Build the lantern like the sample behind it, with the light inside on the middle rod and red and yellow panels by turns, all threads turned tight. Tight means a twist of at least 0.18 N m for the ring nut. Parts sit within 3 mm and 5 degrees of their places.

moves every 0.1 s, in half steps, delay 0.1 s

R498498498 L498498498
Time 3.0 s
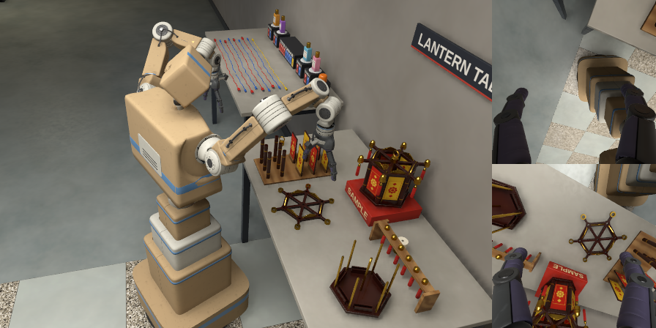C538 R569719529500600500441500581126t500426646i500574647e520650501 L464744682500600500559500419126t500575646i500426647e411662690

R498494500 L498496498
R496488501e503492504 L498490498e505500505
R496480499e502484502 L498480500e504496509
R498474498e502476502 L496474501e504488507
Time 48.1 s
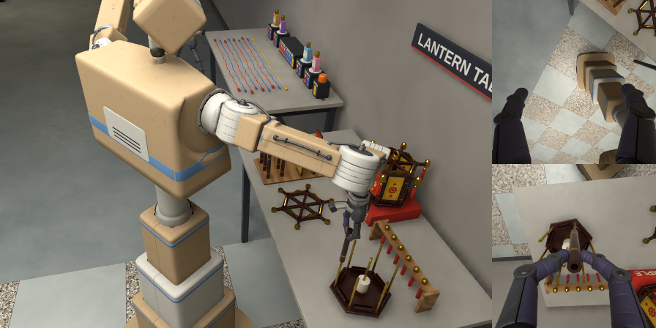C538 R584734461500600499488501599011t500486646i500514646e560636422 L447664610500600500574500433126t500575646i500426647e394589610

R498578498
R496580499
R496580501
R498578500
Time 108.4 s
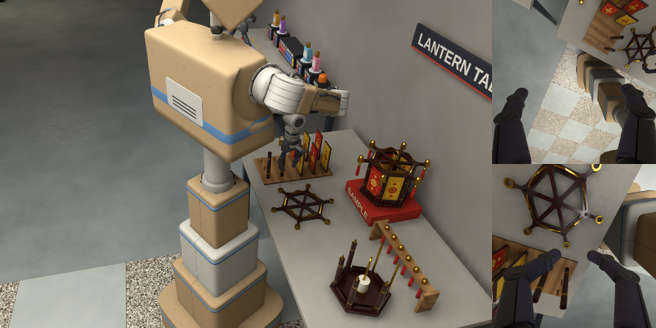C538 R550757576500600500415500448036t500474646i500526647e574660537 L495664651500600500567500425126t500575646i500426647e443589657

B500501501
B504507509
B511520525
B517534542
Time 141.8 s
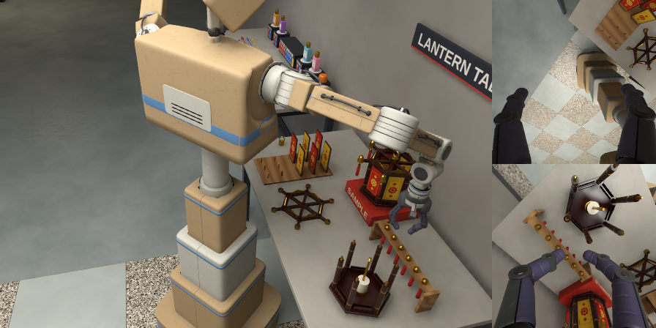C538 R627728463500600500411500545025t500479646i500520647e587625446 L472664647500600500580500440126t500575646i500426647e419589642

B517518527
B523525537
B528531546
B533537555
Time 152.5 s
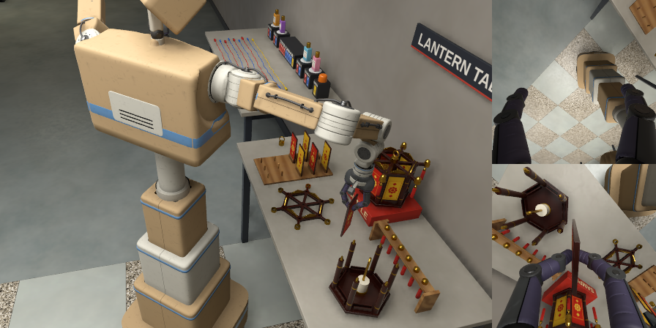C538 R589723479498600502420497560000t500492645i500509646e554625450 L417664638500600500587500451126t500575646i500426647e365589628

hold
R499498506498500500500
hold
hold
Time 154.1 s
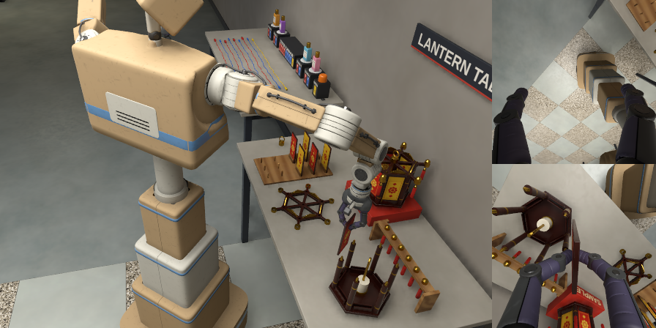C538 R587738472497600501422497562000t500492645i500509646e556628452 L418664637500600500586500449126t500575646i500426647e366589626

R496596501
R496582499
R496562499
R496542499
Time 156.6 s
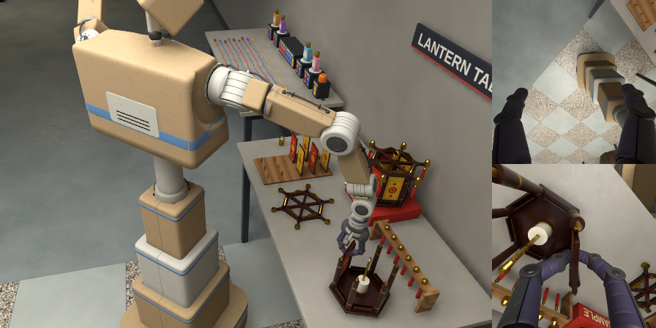C538 R591765469498600502423497563000t500492645i500509646e564645470 L418664637500600500586500449126t500575646i500426647e366589626

R496498499
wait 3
R498498498
R498504498
R498508500
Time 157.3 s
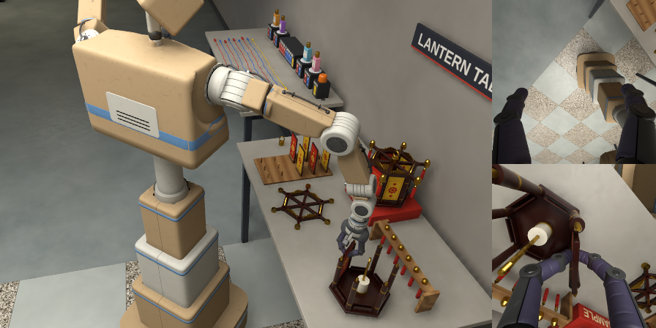C538 R591765469498600502423497563000t500492645i500509646e564645470 L418664637500600500586500449126t500575646i500426647e366589626

R498508500
R496508501
R496508499
R498508498
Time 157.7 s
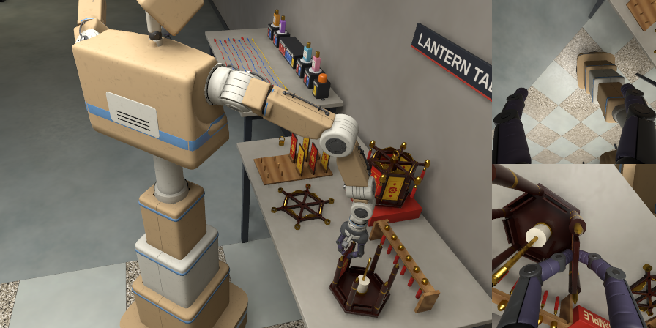C538 R591768469498600502423497563000t500492645i500509646e564647471 L418664637500600500586500449126t500575646i500426647e366589626

R496508499
R498508500
R498508500
R498508500
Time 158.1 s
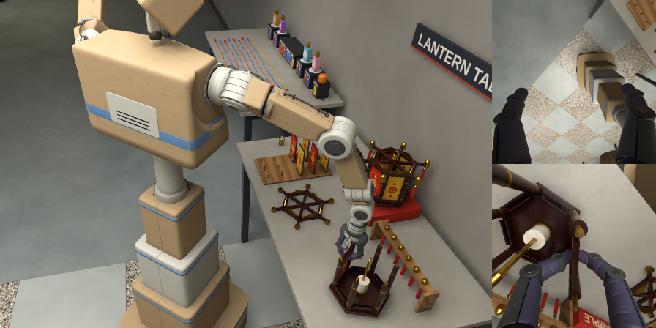C538 R591770469498600502423497563000t500492645i500509646e563650472 L418664637500600500586500449126t500575646i500426647e366589626

R498508500
R496506499
hold
R496496499
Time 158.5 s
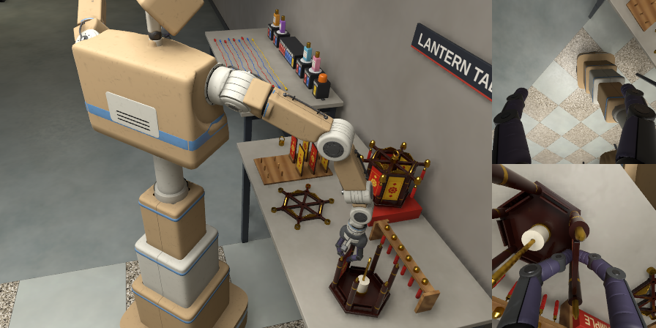C538 R591772469498600502423497563000t500492645i500508646e563652473 L418664637500600500586500449126t500575646i500426647e366589626

hold
hold
hold
hold
hold
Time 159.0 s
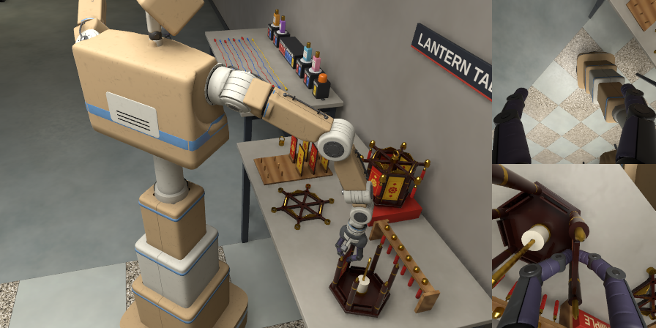C538 R591772469498600502422497563000t500492645i500508646e563652473 L418664637500600500586500449126t500575646i500426647e366589626

Rt500511495i500482491
Rt500501500i500498500
Rt500498500i500502500
Rt500496500i500504500
Rt500492499i500507499
Rt500492500i500507500
Rt500495500i500505500
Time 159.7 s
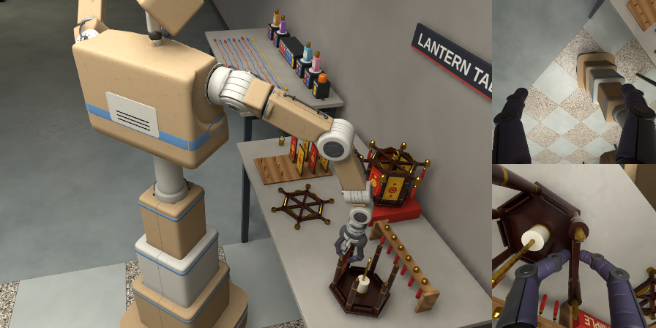C538 R591772469498600502423497563011t500486646i500514646e563652473 L418664637500600500586500449126t500575646i500426647e366589626

Ri500502500
R498488498
R498470498
R498446500t500496500i500503500
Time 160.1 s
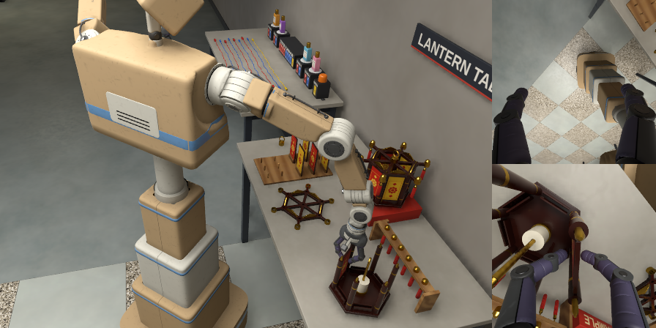C538 R591771469498600502422497563018t500483646i500517646e563651473 L418664637500600500586500449126t500575646i500426647e366589626

R498426500500498500500
R494422509500490500500
R490440529498478500500
R484466552498468498500
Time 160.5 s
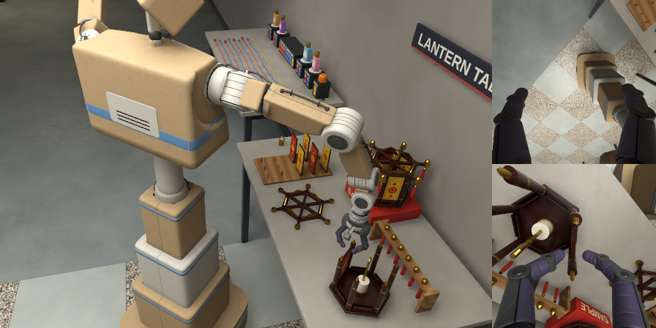C538 R591757470499600502420498560024t500479646i500520646e563639465 L418664637500600500586500449126t500575646i500426647e366589626

R483490573498466498500
R480504582500466498500
R479510584500468500500
R482508569498472498500
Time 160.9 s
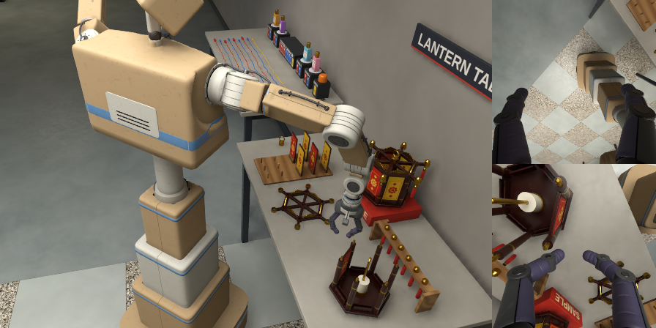C538 R588756485500600500408499539025t500479646i500520646e564637467 L418664637500600500586500449126t500575646i500426647e366589627

R485506554498478498500
R489502535500486498500
hold
hold
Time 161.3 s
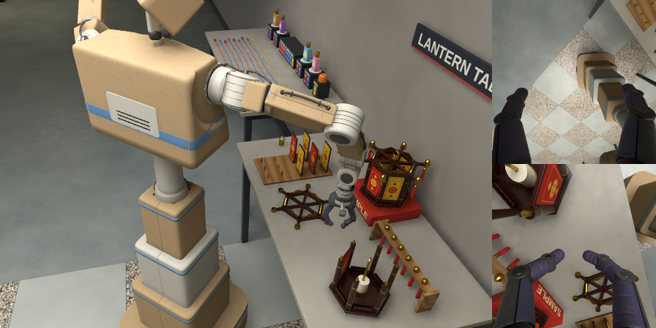C538 R585758495500600499403500525025t500479646i500520646e566640473 L418664637500600500586500449126t500575646i500426647e366589626

hold
B501501502
B506503508
B514507518
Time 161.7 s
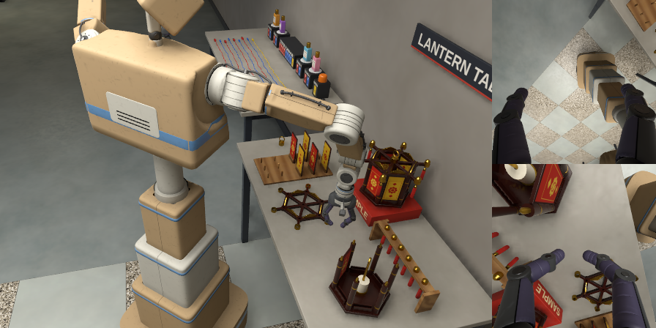C538 R586758496500600500403500525025t500479646i500520646e566640474 L418664637500600500586500450126t500575646i500426647e366589626

R497496505 B521511529
B527515538
B533519547
B538522553
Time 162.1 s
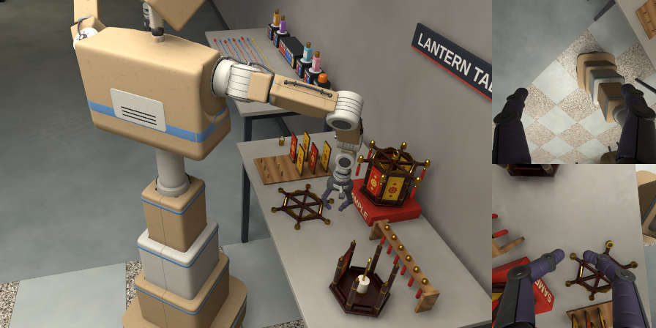C538 R588758521500600500401500516025t500479646i500520646e570640493 L408664646500600500591500458126t500575646i500426647e358589630

B541524557
B544526561
B543526561
B542524559
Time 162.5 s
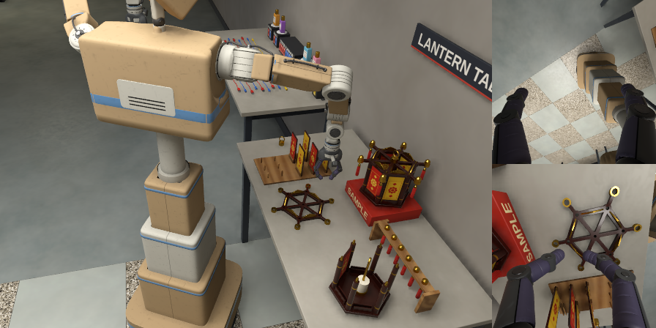C538 R586758567500600500400500499025t500479646i500520646e573640534 L388664660500600500596500473126t500575646i500426647e342589636

B539523556
B535520549
B531518543
B524513533
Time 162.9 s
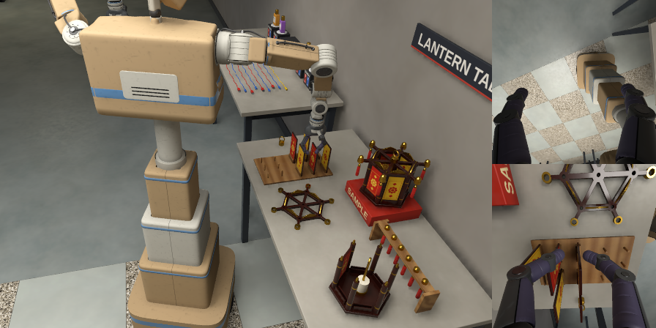C538 R577758608500600500401500484025t500479646i500520646e569640575 L367664670500600500599500489126t500575646i500426647e325589638

B517509524
B509505514
hold
hold
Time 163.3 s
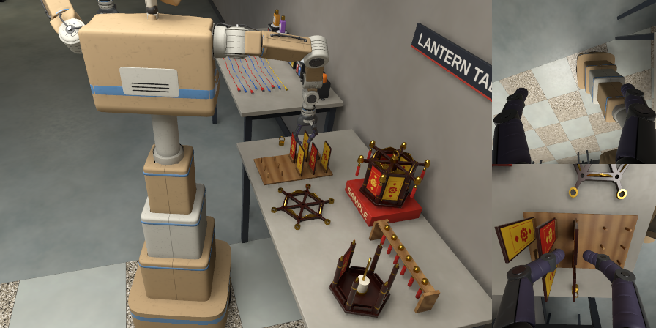C538 R572758624501600499402501478025t500479646i500520646e565640594 L358664672500600500600500495126t500575646i500426647e317589638

hold
hold
hold
hold
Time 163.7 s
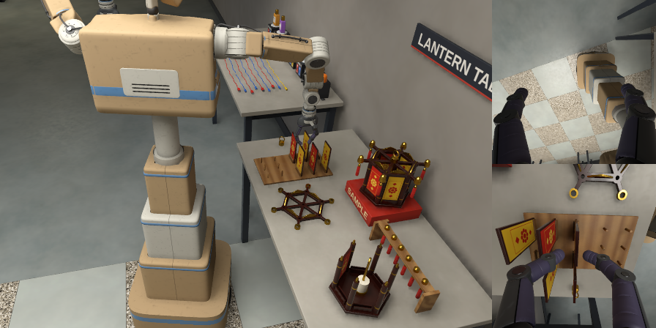C538 R572758623500600500402500478025t500479646i500520646e565640594 L359664672500600500600500495126t500575646i500426647e317589638

hold
hold
R492518502
R487540507500500502500
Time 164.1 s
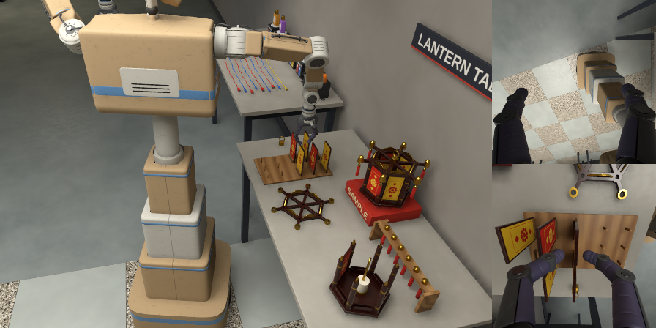C538 R572758623501600500402500478025t500479646i500520646e565640594 L359664672500600500600500495126t500575646i500426647e317589638

R489554506
R494560501
R498552498
R497538496
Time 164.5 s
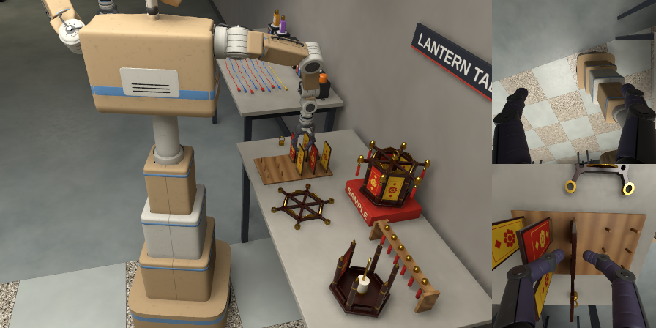C538 R571770625499600499402499478025t500479646i500520646e562648601 L359664672500600500600500495126t500575646i500426647e317589639

R497518496
hold
hold
hold
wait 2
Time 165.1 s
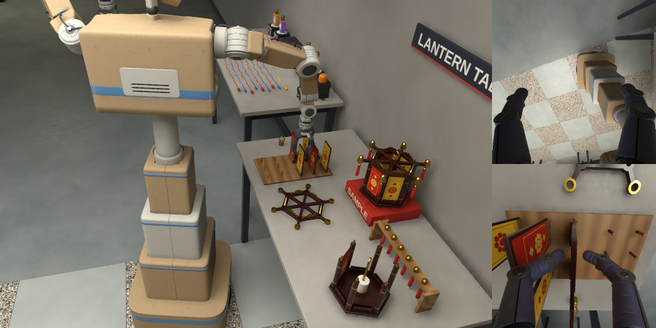C538 R571774624500600500402499478025t500479646i500520646e560653603 L359664672500600500600500495126t500575646i500426647e317589638

R500496500
hold
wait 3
R498496498500498500500t500504500i500495500
hold
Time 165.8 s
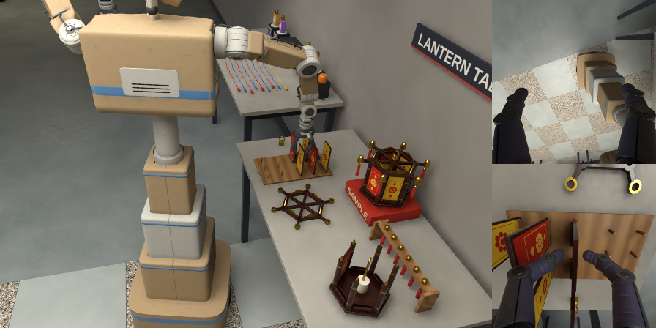C538 R571774625500600500402500478025t500479646i500520646e560653603 L359664672500600500600500495126t500575646i500426647e317589638

Rt500504500
Rt500504500i500495500
Rt500504500i500495500
Rt500504500
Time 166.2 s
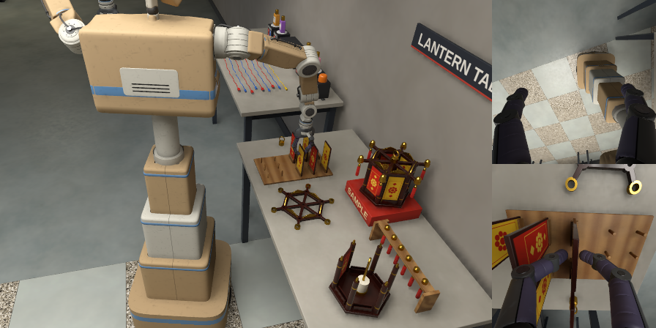C538 R571774625499600500403499477013t500484646i500514646e560653603 L359664672500600500600500495126t500575646i500426647e317589638

Rt500504500i500495500
Rt500504500i500495500
Rt500504500i500495500
Rt500502500i500498500
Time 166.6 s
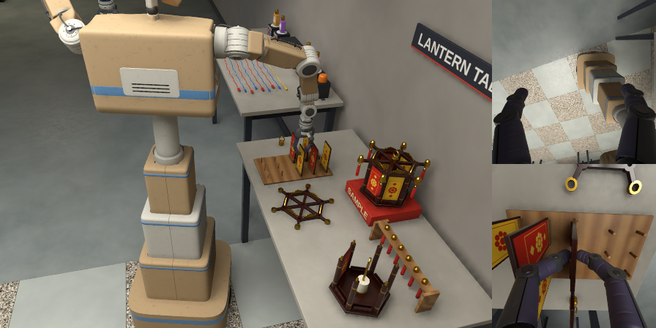C538 R571774625499600500403499477004t500489646i500509647e560653603 L359664672500600500600500495126t500575646i500426647e317589638

Rt500507497i500489495
Rt500514493i500478488
R498494498t500520489i500470481
R498474498
R498446498t500520489
R498418498
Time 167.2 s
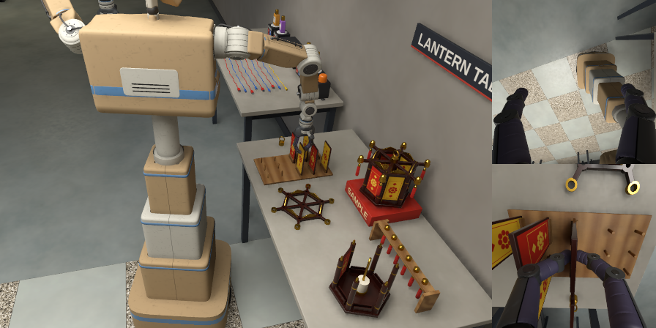C538 R571771625500600500403500477000t500491645i500507646e560651603 L359664672500600500600500495126t500575646i500426647e317589638

R498398498t500519490
R500386498
R499384496
R497388496498498500500
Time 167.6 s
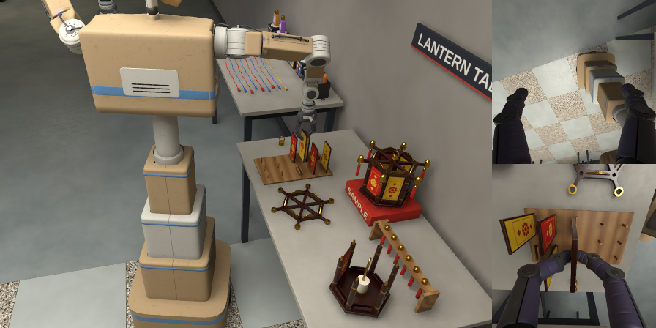C538 R571750625500600500403500477000t500491645i500507646e566638592 L359664672500600500600500495126t500575646i500426647e317589638

R497396496498492500500
R498420492498480500500
R499442486498468502500
R499460474498462502500
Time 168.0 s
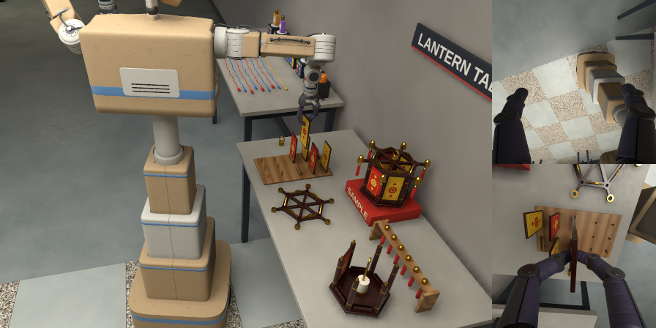C538 R571732624500600500405500468000t500491645i500507646e567631580 L359664672500600500600500495126t500575646i500426647e317589639

R499470464498460502500
R499476455500462500500e494498460
R498478453500462500500e493500455
R498482451500462502500
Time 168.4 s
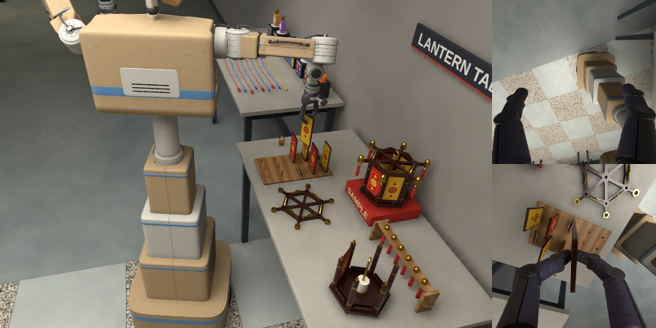C538 R571726616499600499418499443000t500491645i500507646e567629572 L359664672500600500600500495126t500575646i500426647e317589639

R498484453498464502500
R499486464498472500500
R497488476500482500500
R497492486500490500500
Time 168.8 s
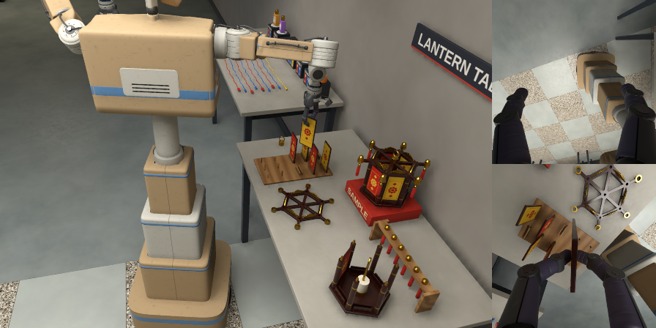C538 R571723609499600499433498426000t500491645i500507646e565628564 L359664672500600500600500495126t500575646i500426647e317589639

hold
hold
hold
B498499498
B493496493
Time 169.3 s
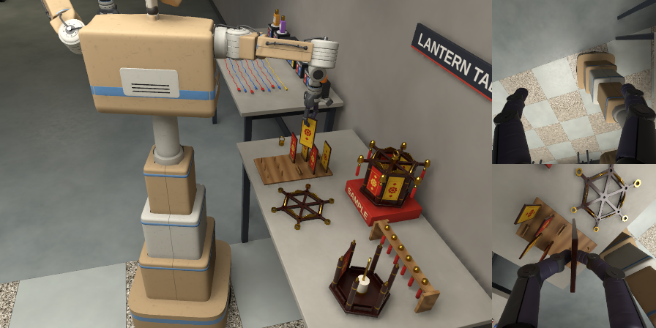C538 R571723608499600499435498424000t500491645i500507646e565628562 L359664672500600500600500495126t500575646i500426647e317589639

B485492486
B477488478
B469484470
B462480462
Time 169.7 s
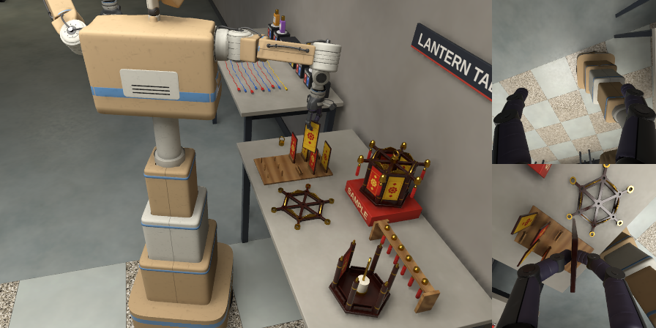C538 R574723597499600499432498427000t500491645i500507646e566628551 L364664669500600499600500491126t500575646i500426647e322589637

B456478457
B451475452
B448474449
B445473447
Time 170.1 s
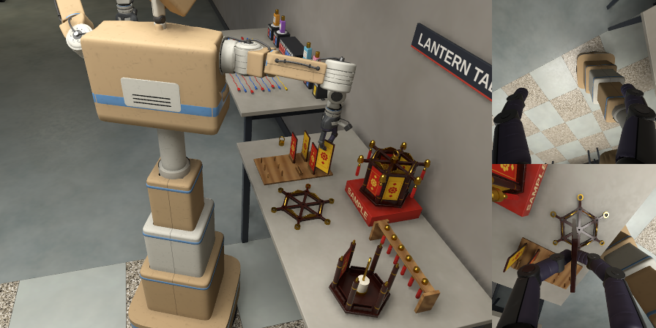C538 R583723560498600499424498435000t500491645i500507646e569628515 L384664657500600500598500479126t500575646i500426647e337589630

B444473446
B445472446
B445472446
B449475451
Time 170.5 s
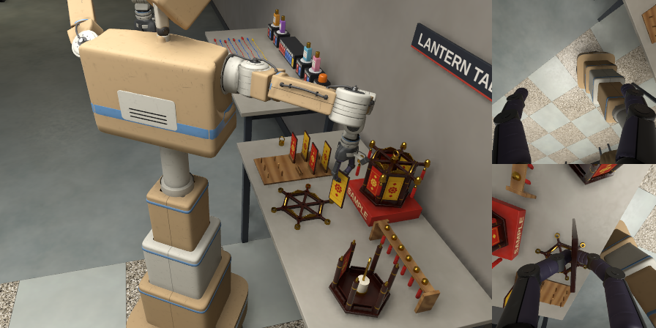C538 R587723511498600499415498448000t500491645i500507646e567628469 L405664638500600500593500464126t500575646i500426647e356589619

B453477455
B458479458
B465482465
B471485472
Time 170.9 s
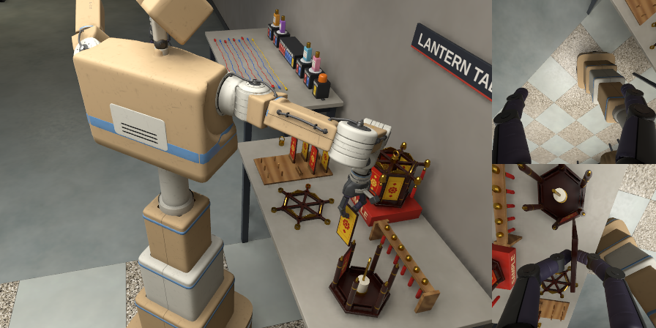C538 R585723469498600500408498460000t500491645i500507646e559628431 L422664619500600500588500452126t500575646i500426647e370589608

B480489480
B488493488
hold
hold
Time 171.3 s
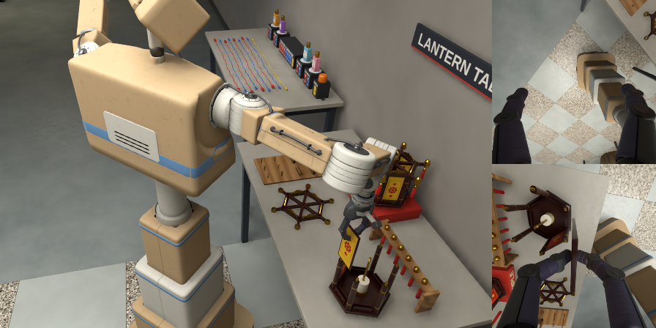C538 R582723449498600500406498466000t500491645i500507646e554628413 L428664609500600500584500446126t500575646i500426647e376589602

hold
hold
hold
hold
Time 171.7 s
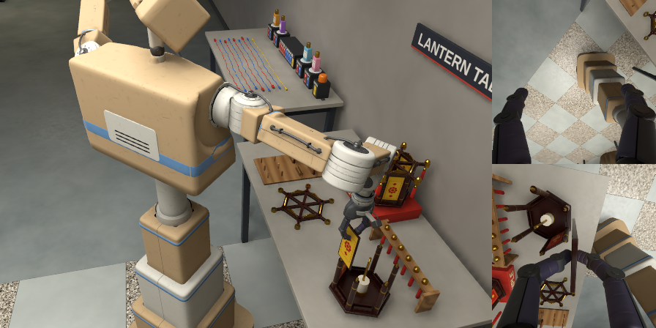C538 R582723450498600499406498466000t500491645i500507646e554628413 L429665611500600500584500446126t500575646i500426647e376589601

hold
hold
hold
R504520499500498500500
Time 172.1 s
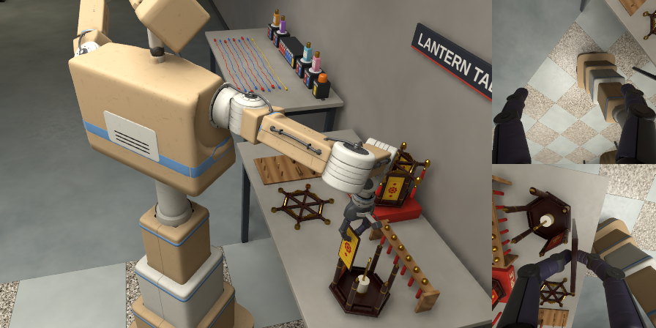C538 R582723449498600500406498466000t500491645i500507646e554628413 L429664610500600500584500446126t500575646i500426647e376589601

R509546496500496500500
R507576494
R502596498500498498500
R498606498
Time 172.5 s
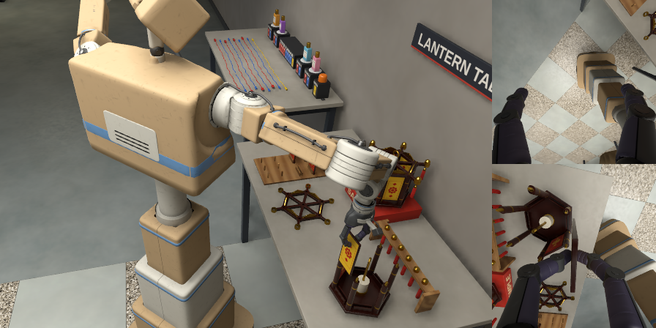C538 R583732449497600499407497464000t500491645i500507646e557629417 L429664610500600500584500446126t500575646i500426647e376589601

R497604496 L496498499
R495594497
R496580499e522544557
R496558499e512538538
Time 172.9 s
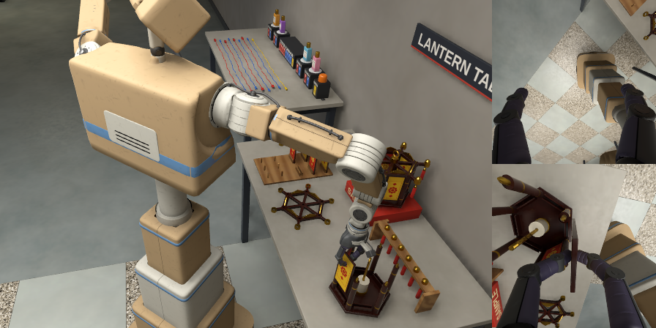C538 R584754449498600499407497464000t500491645i500507646e566635430 L429664610500600500584500446126t500575646i500426647e376589601

R493542497
R496518501
hold
R496496499
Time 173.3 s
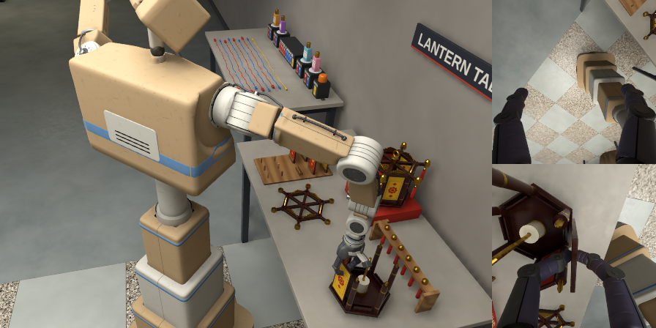C538 R583764449498600499407498464000t500491645i500507646e568641437 L429664610500600500584500446126t500575646i500426647e376589601

hold
R498498498
hold
R502496502
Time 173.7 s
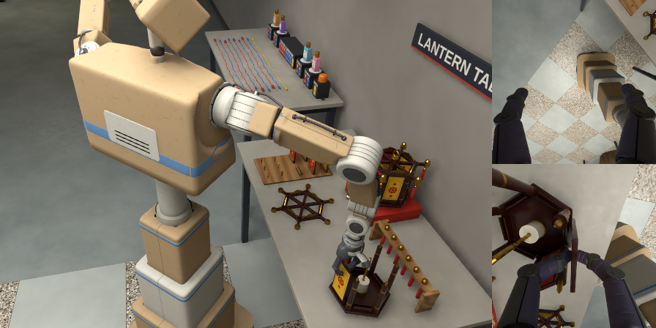C538 R583764449498600499407498464000t500491645i500507646e568642436 L429664610500600500584500446126t500575646i500426647e376589601

R509496504
R516498507
R518498507
R513496505
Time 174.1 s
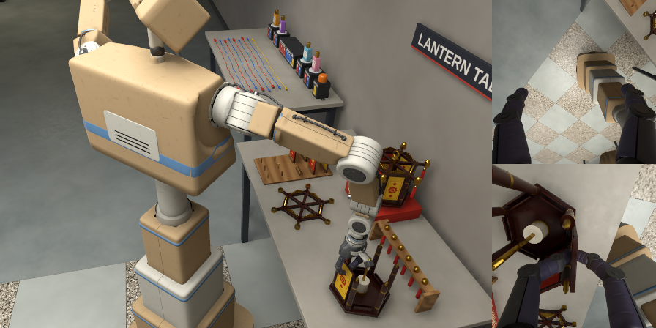C538 R586765450498600499407498464000t500491645i500507646e568642438 L429664610500600500584500446126t500575646i500426647e376589601

R505496503
hold
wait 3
R498498498
hold
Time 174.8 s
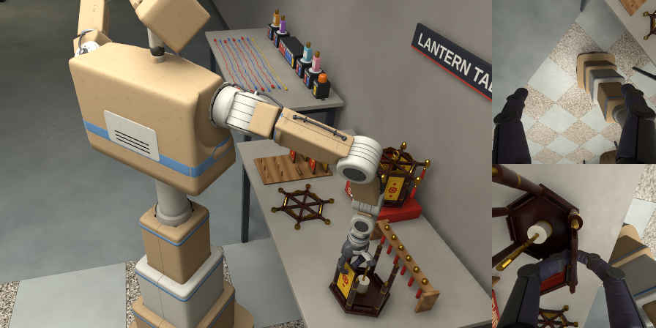C538 R588765450498600499407498464000t500491645i500507646e569643439 L429664610500600500584500446126t500575646i500426647e376589601

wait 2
R498498498
hold
R498502500
R498506500
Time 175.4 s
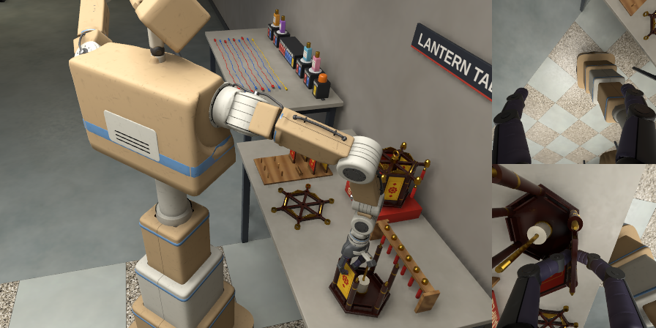C538 R588765450498600499407498464000t500491645i500507646e569643439 L429664610500600500584500446126t500575646i500426647e376589601

R498508500
R498508498
R498508498
R496508499
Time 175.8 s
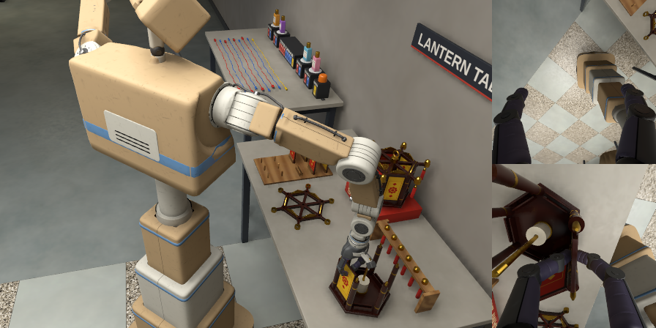C538 R588767450498600499407498464000t500491645i500507646e569645440 L429664610500600500584500446126t500575646i500426647e376589601

R496508501
R498508500
R498508500
R498508498
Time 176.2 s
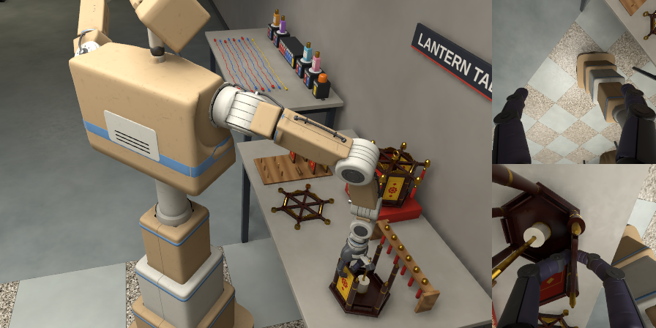C538 R588770450498600499407498464000t500491645i500507646e569647442 L429664610500600500584500446126t500575646i500426647e376589601

R498508498
R496508499
hold
R498496498
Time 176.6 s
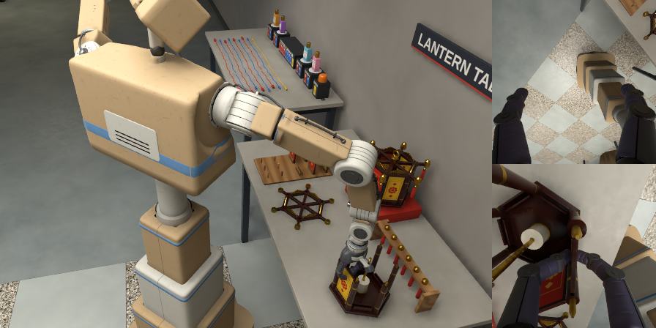C538 R588772450498600499407498464000t500491645i500507646e569649443 L429664610500600500584500446126t500575646i500426647e376589601

hold
hold
hold
hold
